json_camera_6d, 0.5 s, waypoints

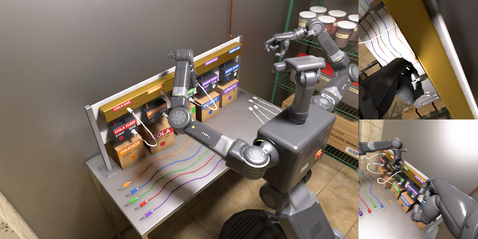R 460 -324 1346, -40 77 49, -89 -46 0, 18, tips 17 24 106, 17 70 108, 6 44 74, -10 40 66, -22 39 59. L 83 -202 1408, 55 -5 83, 35 -90 -28, 2, tips 17 -34 106, 19 -57 108, 6 -45 63, -10 -43 56, -22 -41 51. Base. Camera 1103, -6 -76 -64
{"right": {"position": [0.460, -0.324, 1.346], "rotation": [-0.230, 0.436, -0.870, -0.888, -0.461, 0.003], "gripper": 0.018, "thumb": [0.017, 0.024, 0.106], "index": [0.017, 0.070, 0.108], "middle": [0.006, 0.044, 0.074], "ring": [-0.010, 0.040, 0.066], "little": [-0.022, 0.039, 0.059]}, "left": {"position": [0.083, -0.202, 1.408], "rotation": [-0.761, -0.442, 0.475, 0.346, -0.896, -0.279], "gripper": 0.002, "thumb": [0.017, -0.034, 0.106], "index": [0.019, -0.057, 0.108], "middle": [0.006, -0.045, 0.063], "ring": [-0.010, -0.043, 0.056], "little": [-0.022, -0.041, 0.051]}, "base": [0.000, 0.000, 0.000]}

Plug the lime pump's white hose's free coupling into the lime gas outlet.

{"right": {"position": [0.461, -0.324, 1.345], "rotation": [-0.230, 0.436, -0.870, -0.888, -0.461, 0.004], "gripper": 0.018, "thumb": [0.017, 0.024, 0.106], "index": [0.017, 0.070, 0.108], "middle": [0.006, 0.044, 0.073], "ring": [-0.010, 0.040, 0.066], "little": [-0.021, 0.039, 0.059]}, "left": {"position": [0.079, -0.209, 1.412], "rotation": [-0.763, -0.442, 0.472, 0.346, -0.896, -0.280], "gripper": 0.000, "thumb": [0.022, -0.059, 0.089], "index": [0.025, -0.031, 0.087], "middle": [0.006, -0.045, 0.063], "ring": [-0.011, -0.043, 0.056], "little": [-0.022, -0.041, 0.052]}, "base": [0.000, 0.000, 0.000]}
